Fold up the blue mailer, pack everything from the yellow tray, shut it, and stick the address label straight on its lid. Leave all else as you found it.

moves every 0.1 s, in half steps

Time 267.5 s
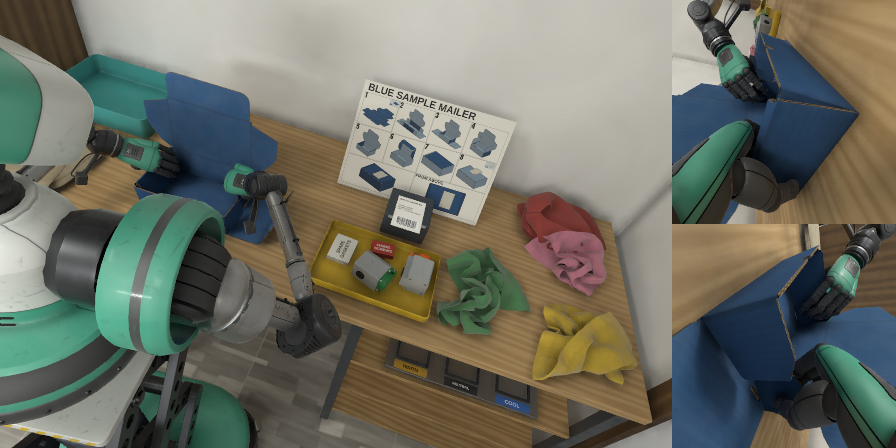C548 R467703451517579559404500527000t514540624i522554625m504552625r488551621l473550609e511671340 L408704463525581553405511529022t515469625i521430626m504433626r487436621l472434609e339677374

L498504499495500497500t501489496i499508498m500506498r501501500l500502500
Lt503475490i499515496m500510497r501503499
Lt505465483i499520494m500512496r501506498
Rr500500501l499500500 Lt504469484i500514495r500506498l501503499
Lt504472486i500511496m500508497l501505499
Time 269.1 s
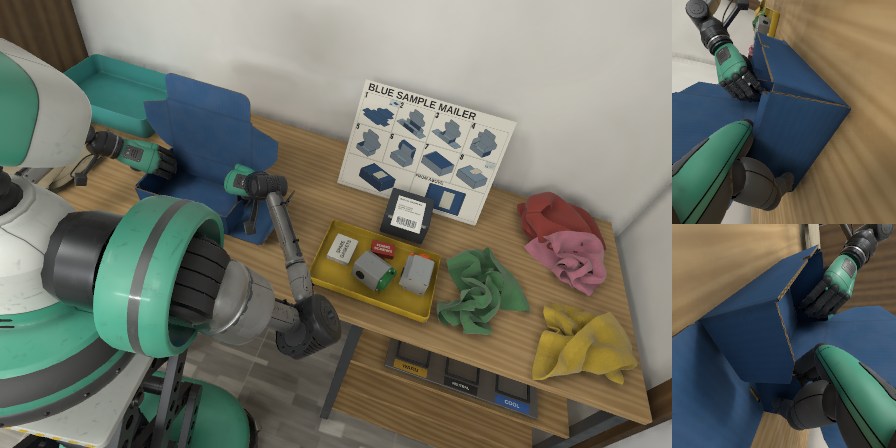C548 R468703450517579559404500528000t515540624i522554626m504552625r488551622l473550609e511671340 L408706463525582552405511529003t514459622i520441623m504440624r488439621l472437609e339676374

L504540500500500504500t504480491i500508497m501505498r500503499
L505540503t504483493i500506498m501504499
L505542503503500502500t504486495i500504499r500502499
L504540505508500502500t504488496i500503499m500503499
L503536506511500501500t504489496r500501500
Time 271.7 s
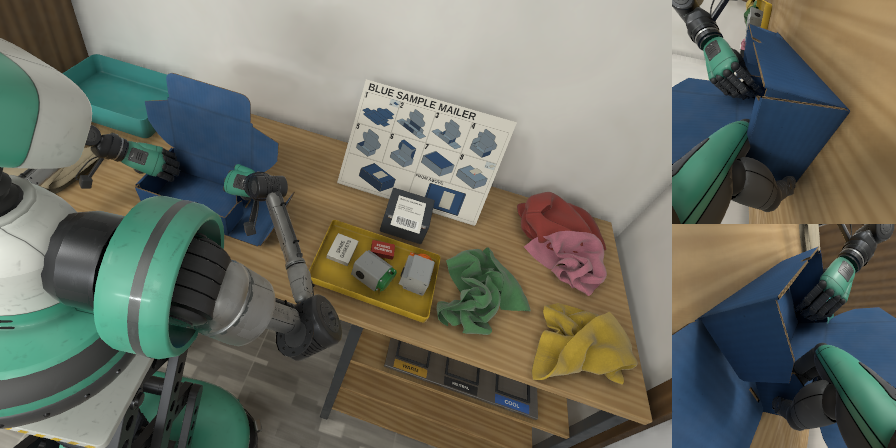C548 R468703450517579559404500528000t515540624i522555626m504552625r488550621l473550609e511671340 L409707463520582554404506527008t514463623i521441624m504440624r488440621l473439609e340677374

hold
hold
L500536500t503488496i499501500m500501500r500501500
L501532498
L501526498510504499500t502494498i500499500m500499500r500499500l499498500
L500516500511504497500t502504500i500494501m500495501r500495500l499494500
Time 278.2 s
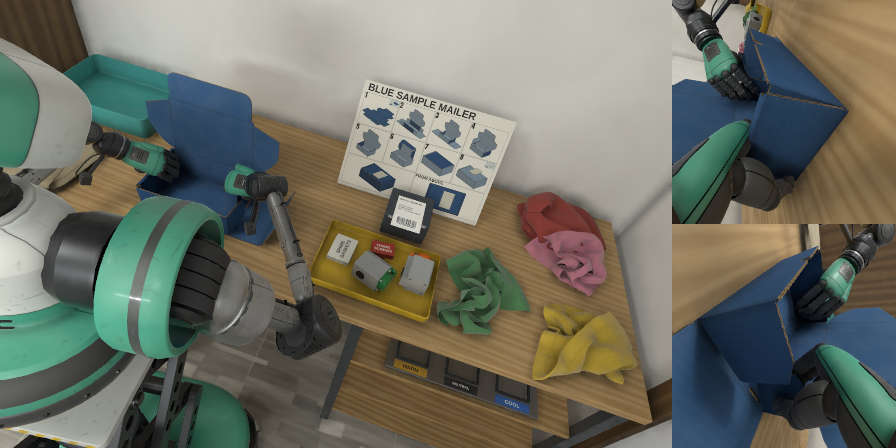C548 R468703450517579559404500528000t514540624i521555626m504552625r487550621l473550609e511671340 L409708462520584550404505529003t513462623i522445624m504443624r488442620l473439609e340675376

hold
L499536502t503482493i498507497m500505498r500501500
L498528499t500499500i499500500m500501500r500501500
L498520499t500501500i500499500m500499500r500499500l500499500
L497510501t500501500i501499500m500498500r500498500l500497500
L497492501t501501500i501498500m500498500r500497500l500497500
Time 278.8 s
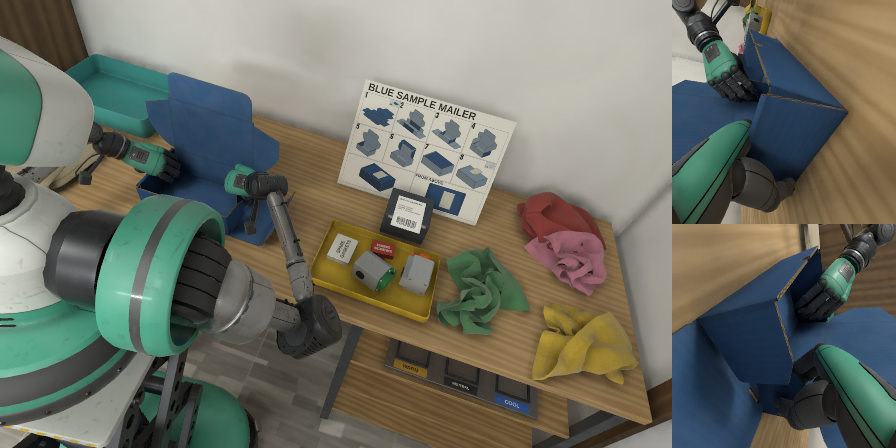C548 R468703450517579559404500528000t514540624i521555626m504552625r487549621l473550609e511671340 L409708462520585549405505530008t512465624i522443624m504442625r487441621l473439609e339676376

L499476502t501501500i500498500m500497500r500497500l500496500
L499476502t501508500i500491500m500493500r500493500l500493500
Lt502508500i499491501m500493500r500494501
Li499494501
Lt501502501
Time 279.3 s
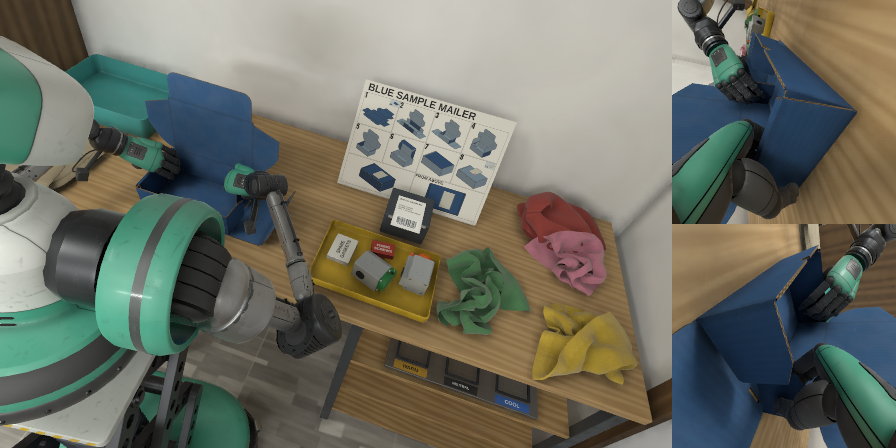C548 R468703451517579559404500528000t514540624i521555626m504552625r487549621l473550609e511671340 L409704462521584551405505530025t514473624i522433625m504434625r487433621l473431609e338675376

Lt501501501r500499500
Rt500506498i500496499m500499500 L499478497499500502500t501501500i500499500m500498500r500498500l500498500
Rt499500500i500499500m500499500r500500501 L500436493494498506500
R501498498t500499500i500501500m500501500r500501500l500501500 L501402489491498508500t500502500i500498500m500497500r500497500l500498500
R500488493t500499500i500502500m500502500r500502500l500502500 L502392488490498510500r500498500
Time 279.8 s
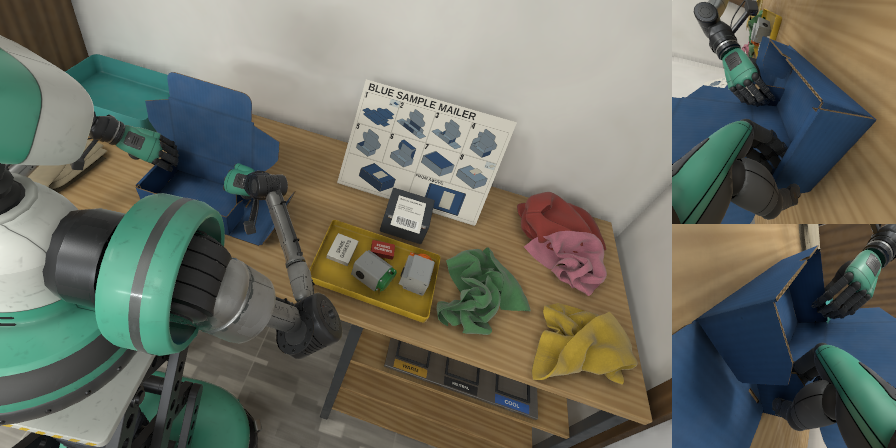C548 R468703450517579559404500528001t514539624i522556626m504553625r487550622l473551609e511671339 L408693461518586549404503529028t515475624i521432625m504431625r487431622l473429609e337673379

R499462481501502505500t500501500i500500499m500500499r500500499l500501500 L522412478484498512500
R499430465503502511500t500500499i500501500m500501500r500501500l500501500 L555446465477496512500e543482541
R514414455502502517500t500496500i500505500m500505500r500505500l500505500 L580484453471498514500e562492533
R536422449494500522500t501488500i500510500m500512500r500516500l499512500 L583514451471498511500
R560448451485498526500t501481500i500514500m500513500r499525500l499520501 L563546462476498509500
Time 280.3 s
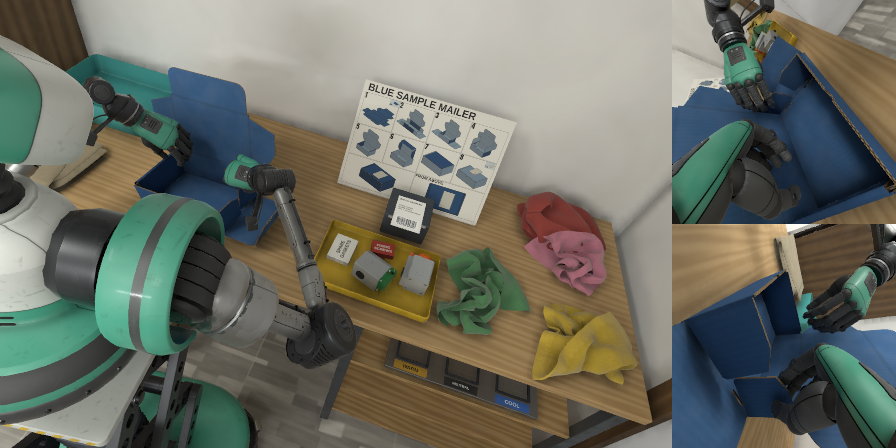C548 R470687442509580559405489529012t514533624i522562626m504559625r487558622l473557609e518666332 L421683452508595531404499527030t515476624i521431625m504430625r487430622l473428609e347669389

R579476458478494527500t501487500m500513500r501515499 L533580479483498506500
R590492464473494526500t500494500r501506500l500510500e528470472 L511602493489500503500
R593498466472492528500l500504500 L502610497492500502500
R585512468475492527500 L501594498496500500500
R570536474481494526500l500501500 L499568497
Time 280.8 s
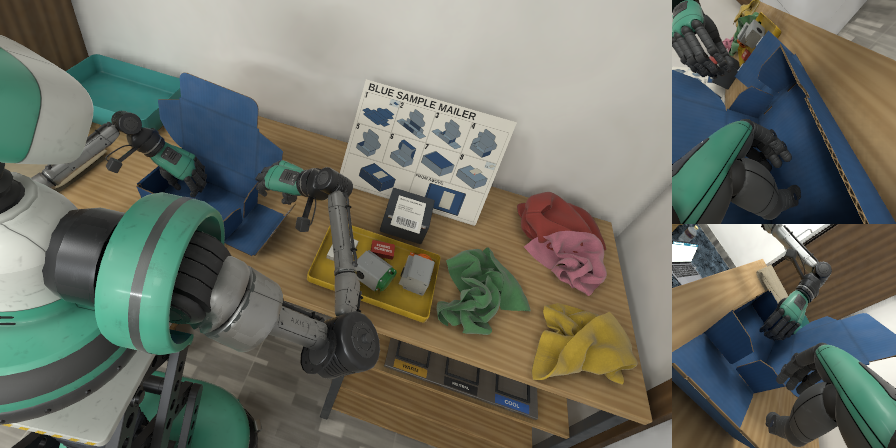C548 R490684431486590541408473528037t515521624i522572626m504572625r488573622l472575610e525660326 L426706448504598521404498526030t515476624i521431625m504430625r487430622l473428609e351672385

R545544482488496521500 L500538500
R521528491 L498520499499500502500
Li500497501
Li500496502
Lt501500500i500495502
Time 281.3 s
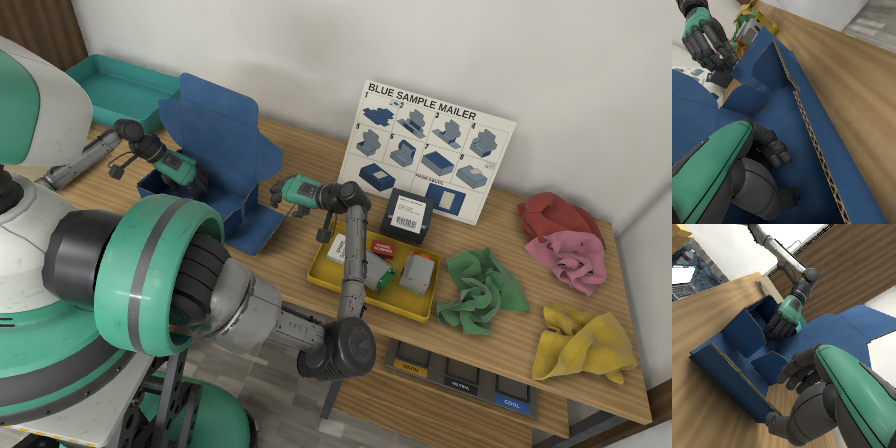C548 R495690429477590537410466528037t515521624i522572626m504572625r488573622l472575609e523661325 L426709448505598521404500526030t514476624i521433624m504430625r487430622l473428609e351673384

R499502497498502499500t500503500i499498499m500498500r500497500l500498500 Li501495502
R493514468497514501500t500504500i499497499m500499500l500497500 L495512501i501494502
R485526441497524501500t501512498i499493499m500497500r500494500l500494500 L495506501i501493502
R479540451498520499500t500503500i500497500m500496500l500496500 Li501493502
R478542483500510500500t500502500i500497500m500495500r500494500l500495500 L498506499i501493502
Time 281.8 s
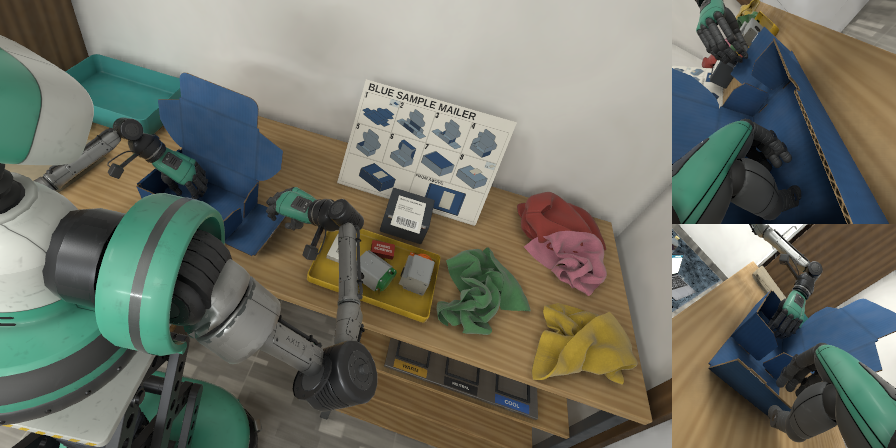C548 R493695420481591538414466538024t516529623i521566625m504569625r488567622l472570609e522661313 L426708448505598520404499526030t515476624i521432625m504430625r487430622l473428609e351673384

R485532503t499500501i500497501m500495500l500495500
R495516504t500502500m500495500r500497500
R501502503t500503500i500497500 Li501493501
Rt501507499i500496499r500495500l500496500
Rt502519494i500490496m500496498l500495500
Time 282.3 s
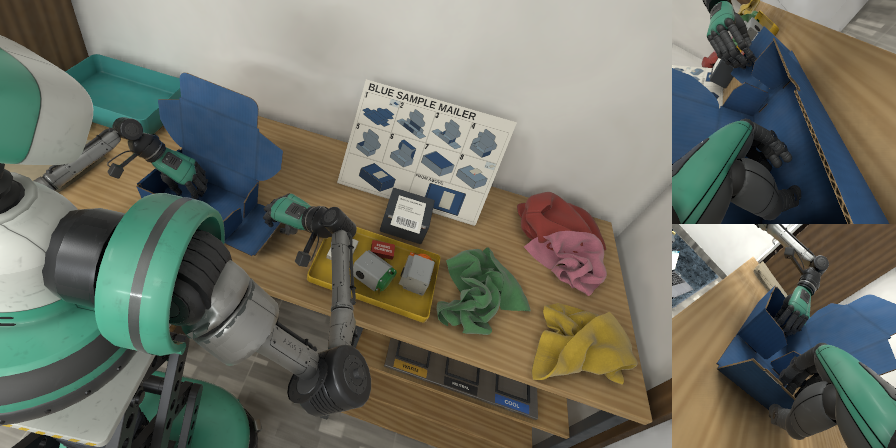C548 R491699421481591538414466539016t516531624i521562625m504562625r488562622l472564609e521663312 L426708448505598521404499526031t515476624i521431626m504430625r487430622l473428609e351673384

Rt499502500i500496500m500496500r500495500l500495500
Rt499495502r500494500l500494500 Li501492501
Rt499490503i500506502m500497501r500494500l500494500
Rm500496500r500494500l500494500
Rm500495500 Li500492501
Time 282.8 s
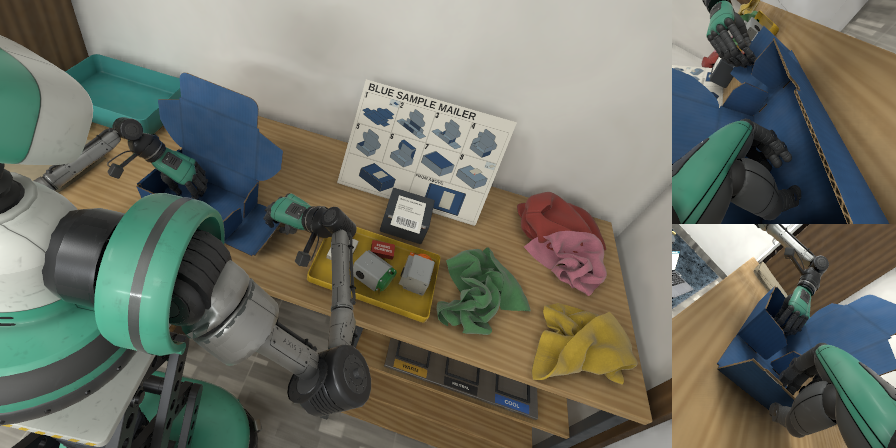C548 R491699421481591538414466539013t515531624i521562625m504557625r488553622l472555610e521663312 L426708448505598521404499526031t515476624i521431625m504430625r487430622l473428609e351673384

Rm500495500
Rm500495500
Rt501514497i500493498m500498499r500502499l500502500 Li501492501
Rt503528490i500485495m500496497r500501499
Rt500503500i500496500m500499500r500499500l500500499
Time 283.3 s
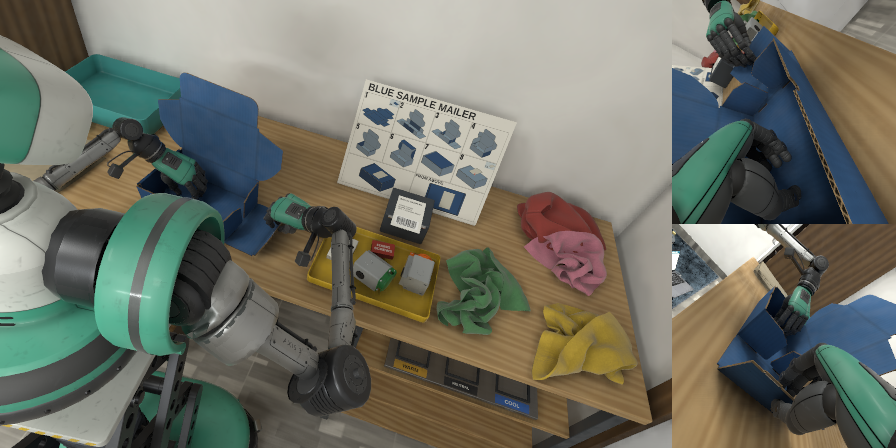C548 R491699421481591538414466539000t515539623i521555623m504553625r487553622l472554610e521663312 L426708448505598520404499526031t515476624i521431625m504430625r487430622l473428609e351673384

Rt500494501i500501502m500500501r500499500l500499500
R503500506500498500500t501509497i500501500m501497498r500498499 Li501491501
R507500516500494500500t503527488i500491495m501494496r501497499
R512500528500490500500t504535481i499485492m501490494r501495498
R515502538500486500500t504531483i499488494m500489494r501493497 Li501494501
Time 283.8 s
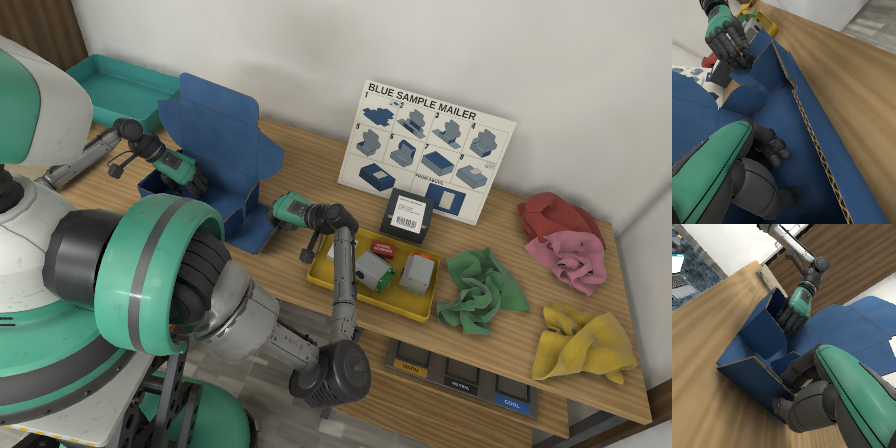C548 R492699423480591538413466536000t516541622i521553623m505553625r488553622l472553610e521663316 L426708448505598521404499526033t515476624i521426625m504430625r487430622l473428609e351673384

R515502543500484500500m500488494r501492496 Li501497501
R514502545500484500500i500488495l501499499 Li501499501
R514502545499486502500t504530484 Li501501501
R510502543499488502500r501493497 L498508499499498502500i501501501
R508500534500490500500 L506508501499490502500i501502500
